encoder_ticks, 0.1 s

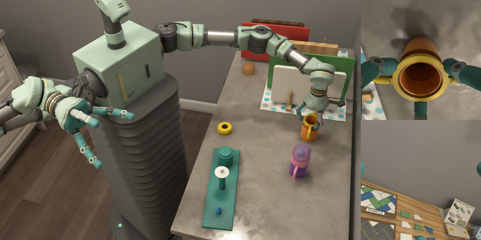R joints 17 102 29 134 -124 62 -59, 439 -344 597, 98 16 -14, 18 -98 12, 142, tips 0 -82 147, 71 41 147, -71 41 147. L joints 83 46 -90 53 -121 99 -62, 594 456 104, 0 0 -100, 78 -63 0, 62, tips 0 38 146, 34 -20 146, -34 -20 146. Torso joints 489. Base. Camera 1033 -629 1259, -53 46 -71, 72 69 -9
2242,3209,2378,3568,640,2751,1371,142,0,-82,147,71,41,147,-71,41,147,2989,2573,1022,2649,673,3172,1338,62,0,38,146,34,-20,146,-34,-20,146,489,0,0,2048

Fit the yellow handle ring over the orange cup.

2242,3209,2378,3568,640,2751,1371,142,0,-82,147,71,41,147,-71,41,147,2980,2570,1024,2643,675,3163,1338,48,0,21,141,11,-9,138,-12,-6,138,489,0,0,2048
